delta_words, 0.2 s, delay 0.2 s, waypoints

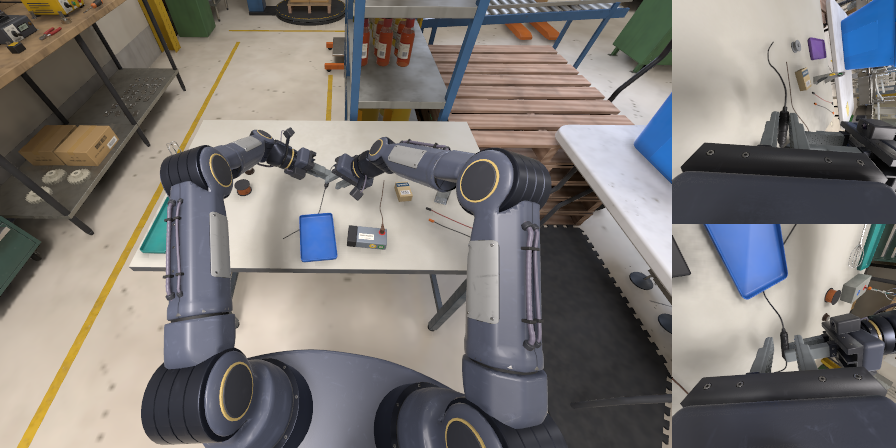R -5 603 604, -58 74 35, -79 -62 2, 29. L -30 618 655, 81 58 11, 58 -74 -35, 14. Camera 738, 0 80 60, 100 0 0

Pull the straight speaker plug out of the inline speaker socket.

R left 8 down 11 away 6 tipaway 0 close 4 L right 0 close 14
